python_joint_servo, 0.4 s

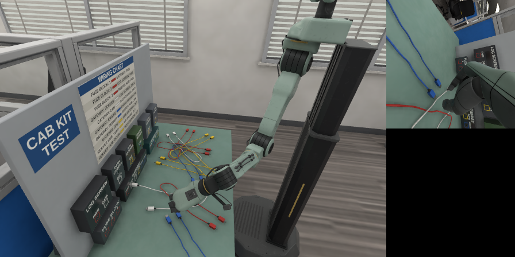R joints -74 25 77 -41 -75 9, 395 562 79, 47 -34 -82, 58 81 0, 16, tips 19 32 149, 20 81 150, 8 53 90, -14 48 80. Torso joints 696. Base. Camera 145 1074 816, 31 -79 -53, -92 -39 4
arm.servo_j([-1.295, 0.444, 1.349, -0.718, -1.313, 0.152])
arm.gripper.move(0.016)
arm.move_thumb(0.019, 0.032, 0.149)
arm.move_index(0.020, 0.081, 0.150)
arm.move_middle(0.008, 0.053, 0.090)
arm.move_ring(-0.014, 0.048, 0.080)
torso.move(0.696)
base.move(0.000, 0.000, 0.000)

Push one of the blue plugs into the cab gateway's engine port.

arm.servo_j([-1.297, 0.443, 1.340, -0.721, -1.307, 0.163])
